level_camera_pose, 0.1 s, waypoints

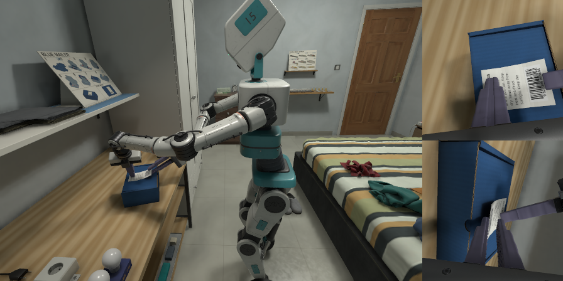R -317 509 895, -86 47 -20, -46 -88 -11, 14. L -410 520 878, -11 88 46, 97 0 23, 0. Base. Camera 616, -1 37 93, 100 3 0
R421627474414547480454412489014 L397630470489588546597500523000 B500500500

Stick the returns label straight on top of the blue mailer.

R425626477414546480455411489014 L397631470489588546597500523000
